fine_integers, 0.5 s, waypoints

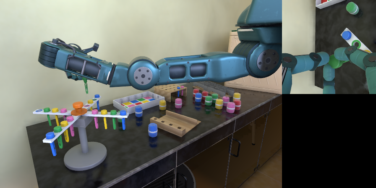R 623 286 316, 48 -54 -69, -46 51 -72, 13, tips 0 -9 147, 16 9 151, -16 9 151. Base. Camera -79 630 475, 69 -65 -32, -69 -72 -4
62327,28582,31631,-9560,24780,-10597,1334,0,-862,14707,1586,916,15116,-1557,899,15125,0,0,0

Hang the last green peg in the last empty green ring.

62712,25696,29276,-9591,24876,-10385,0,0,-662,14607,-121,-88,14206,145,-102,14223,4,0,2
